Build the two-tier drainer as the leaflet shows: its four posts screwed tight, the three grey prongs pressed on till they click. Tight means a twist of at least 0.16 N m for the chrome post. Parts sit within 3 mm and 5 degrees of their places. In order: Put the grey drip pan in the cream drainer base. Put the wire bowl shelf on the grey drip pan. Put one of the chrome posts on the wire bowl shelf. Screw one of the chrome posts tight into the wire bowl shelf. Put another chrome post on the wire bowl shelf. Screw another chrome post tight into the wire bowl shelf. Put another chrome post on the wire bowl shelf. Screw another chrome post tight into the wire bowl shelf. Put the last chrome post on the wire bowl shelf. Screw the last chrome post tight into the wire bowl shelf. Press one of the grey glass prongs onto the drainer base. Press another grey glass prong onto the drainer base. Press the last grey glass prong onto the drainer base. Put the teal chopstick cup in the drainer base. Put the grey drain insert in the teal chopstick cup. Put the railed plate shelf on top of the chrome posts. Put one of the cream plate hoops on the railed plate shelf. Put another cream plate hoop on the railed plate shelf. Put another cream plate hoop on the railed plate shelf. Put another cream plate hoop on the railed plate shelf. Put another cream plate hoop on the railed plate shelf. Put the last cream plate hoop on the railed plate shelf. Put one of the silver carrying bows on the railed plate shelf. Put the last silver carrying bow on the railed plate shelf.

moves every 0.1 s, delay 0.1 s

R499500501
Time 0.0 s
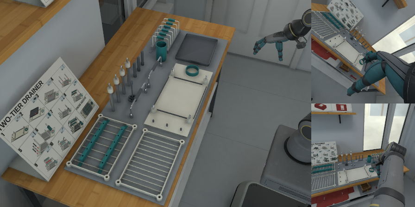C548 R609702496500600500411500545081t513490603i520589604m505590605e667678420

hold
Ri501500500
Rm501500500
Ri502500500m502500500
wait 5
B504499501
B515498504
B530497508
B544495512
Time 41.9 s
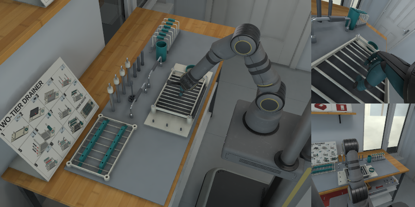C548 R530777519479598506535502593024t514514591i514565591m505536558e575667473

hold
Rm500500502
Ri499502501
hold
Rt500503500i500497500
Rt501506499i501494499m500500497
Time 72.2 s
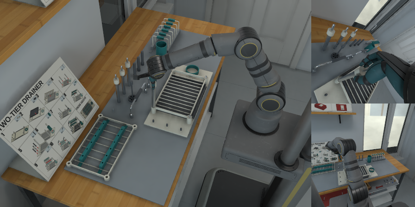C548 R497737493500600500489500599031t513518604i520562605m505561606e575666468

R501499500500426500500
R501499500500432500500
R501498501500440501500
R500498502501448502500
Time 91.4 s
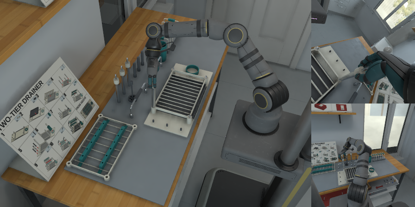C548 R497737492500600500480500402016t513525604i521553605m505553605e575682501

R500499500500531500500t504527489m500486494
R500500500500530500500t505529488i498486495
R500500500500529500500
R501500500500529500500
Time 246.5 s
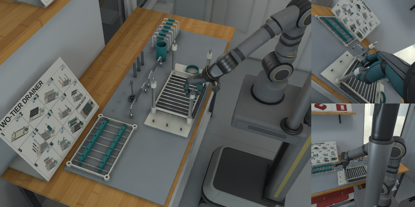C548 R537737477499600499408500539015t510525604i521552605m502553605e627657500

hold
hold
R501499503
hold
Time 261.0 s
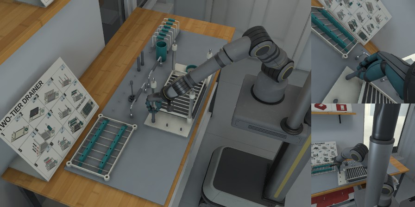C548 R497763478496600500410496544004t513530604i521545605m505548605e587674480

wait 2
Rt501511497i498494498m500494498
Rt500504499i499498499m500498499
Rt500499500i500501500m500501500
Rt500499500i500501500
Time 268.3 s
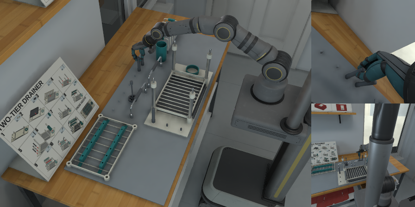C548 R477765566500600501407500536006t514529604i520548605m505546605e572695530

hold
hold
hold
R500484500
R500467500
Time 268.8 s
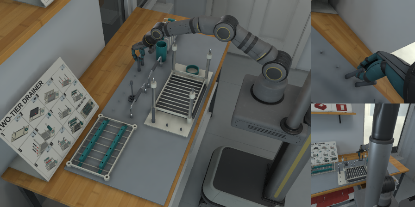C548 R477765566500600501407500536006t513528604i520548606m505546606e572695530

R500447500
R501436500
R500432497
R500433491
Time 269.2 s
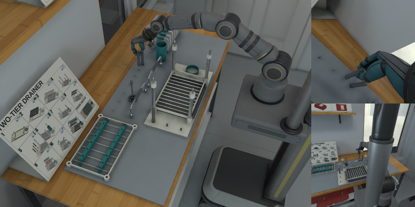C548 R477753566500600501407500536006t513528604i520548606m505546606e573691529

R498444479
R497456466500501500500
R495471451
R494483439
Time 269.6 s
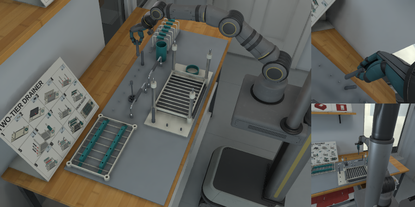C548 R477735561500600501407500536006t513528604i520548606m505546606e575686525

R493492431500501500500
R493496427
R493498425
R493498424500501500500
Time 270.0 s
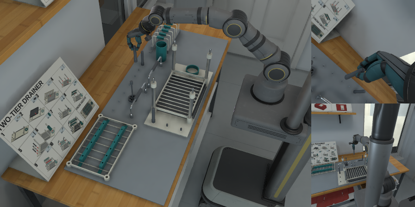C548 R475731542500600501407500537006t513528604i520548606m505546606e576680516

R493498424
R492498424500502500500
R493499425
R494499426500502500500
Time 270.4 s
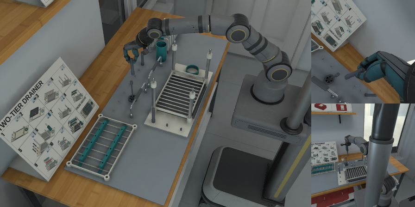C548 R472731519500600501408500538006t513528604i520548606m505546606e576679505

R498498430500503500500t500512496
R503497435500506500500t500511496
R512496443500509500500
R521495451500513500500
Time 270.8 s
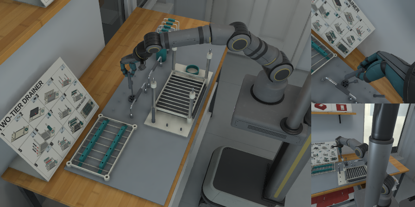C548 R471730499500600501409500541006t513528604i520548606m505546606e574681495

R532494462500517500500
R540493470500521500500
R547493476500523500500
R550492480500525500500t500512496i499493497m500494497
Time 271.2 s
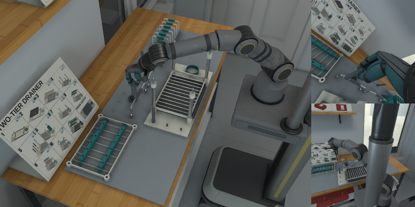C548 R479729483500600501416500555006t513528604i520548606m505546606e579678487

R553492483500526500500t500514496i498492497m500493497
R553492484500527500500t500516494i498491496m500492496
R553494485500526500500t501516495
R550496485500525499500
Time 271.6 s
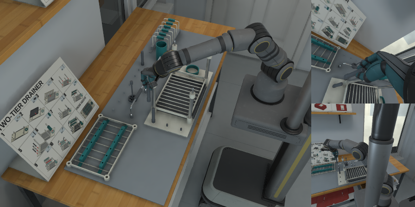C548 R494727477500600501434499575006t513528604i520547605m506546606e588672483

R542502488500521499500i498492497
R533508491500517499500
R523515494500512499500
R516520497500508499500
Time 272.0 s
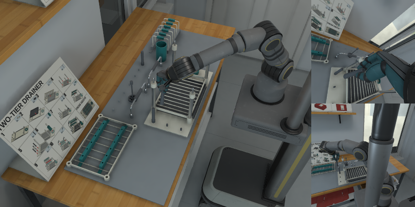C548 R508727473500600500453499588006t513528604i520547605m506546606e595669481

R510525499
R506530500500503499500
R503534501
R501536501
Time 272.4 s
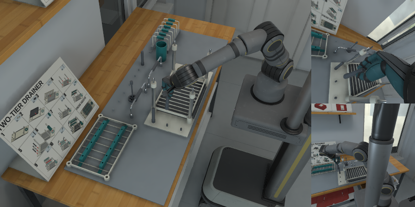C548 R512734472500600501459499591006t513528604i520547605m506546606e595669479

R501537501
R500537501e491508496
R500537501
R500537501
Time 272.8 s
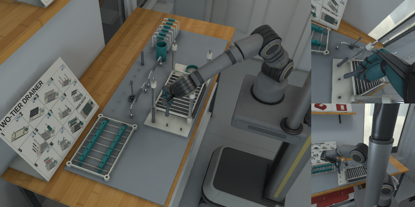C548 R512745472501600501460500592006t513528604i520547605m506546606e593671477

R500533502
R501528501t502516494
R500519501
hold
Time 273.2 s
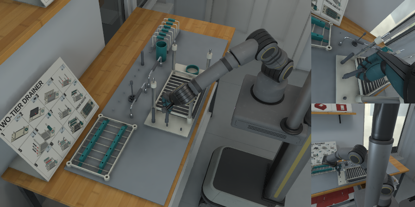C548 R512754472501600501460500592006t513528604i520547605m506546606e590674476

R500504501
hold
hold
hold
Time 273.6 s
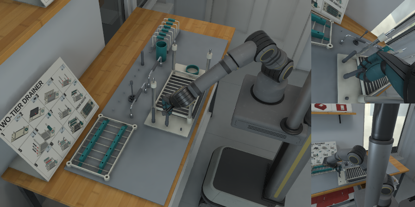C548 R512758472501600501460500592006t513528604i520547605m506546606e589675475

R500500501501500500500
R500501501502500499500
R499502501503500498500
R499502501504500498500
R499503502504500498500
R500503502
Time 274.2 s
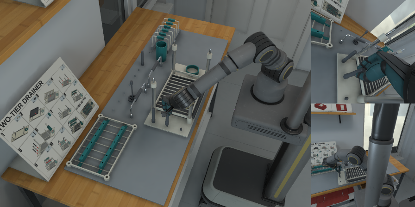C548 R512758472502600503460498592006t513528604i520547605m506546606e588676474

R500505502502500499500
R500507501
R500506501
hold
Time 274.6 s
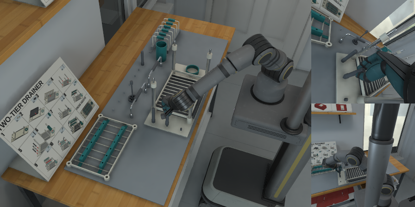C548 R512760472503600506460496592006t513528604i520547605m506546606e588678473

hold
hold
Rt503516494m498491495
hold
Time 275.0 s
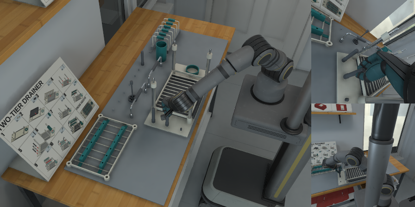C548 R512761472503600506460496591006t513528604i520547605m506546606e587678473

hold
R500502501t501511497i499494498m500495498
R500505501
R500507501
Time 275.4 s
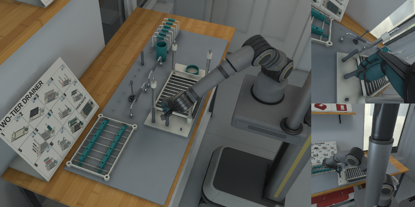C548 R512761472503600506460496591005t514529604i520548605m505545605e587678473

R500509501
R500509501
R501509501
Rt500512496i498493498m499494497
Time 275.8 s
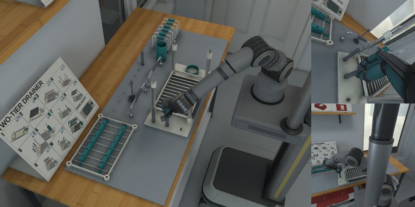C548 R512763472503600506460495592006t514528604i521548606m506545606e587679472

R500508501t500514495i498492497m499493496
Rt500515494i498491496
hold
hold
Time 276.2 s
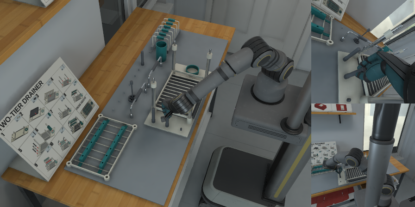C548 R512764472503600506460495592005t514529604i520547605m505545605e586679472

Rt501515495i498492497
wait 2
Rt501511497i498494498m500495498
Rt500504499i500498499m500498499
Rt500499500i500501500m500501500
Rt500499500m500501500
Rt500498500i500502500m500502500
Rt500498500i500502500m500503500
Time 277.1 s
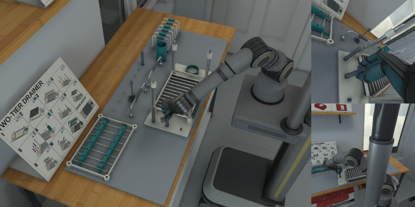C548 R512765472503600506460496592008t513527604i521549605m505546605e586680472

Rt500494500i500507500m500508500
Rt500492500i500509500m500515500
R500499501t500495500m500512500
Rm500506500
